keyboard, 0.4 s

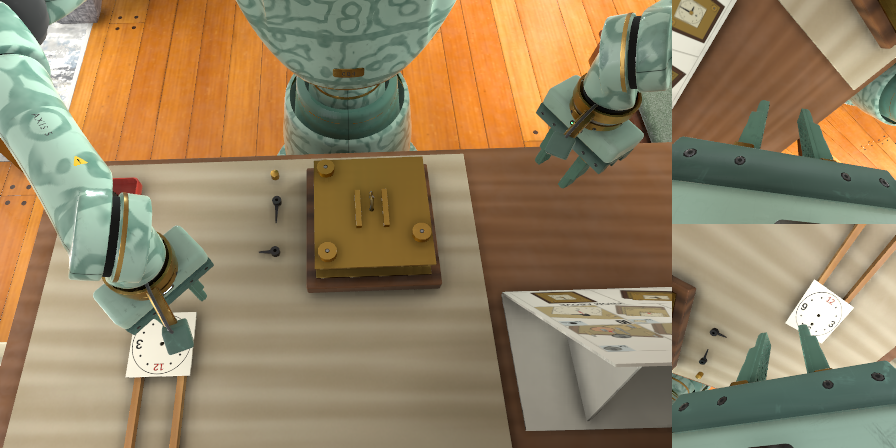R -207 580 173, -1 100 1, -70 0 -72, 35. L 293 574 364, -1 100 -1, -52 0 85, 36. Base. Camera 706, -2 90 44, 100 3 0

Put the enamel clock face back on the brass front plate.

R> a43 f22 s21 i1 q38
